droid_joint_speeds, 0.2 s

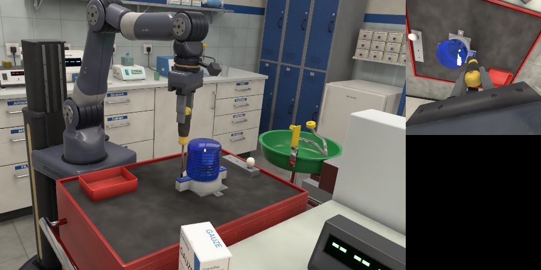R joints 5 30 56 0 95 -19, 547 -41 1106, -2 0 -100, 24 -97 -1, 31. Torso joints 451. Camera 1087 -727 1358, -54 78 -33, 81 59 7

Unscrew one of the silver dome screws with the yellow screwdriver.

[0.02, 0.00, -0.01, 0.03, -0.01, -2.16, 0.80, 0.000]
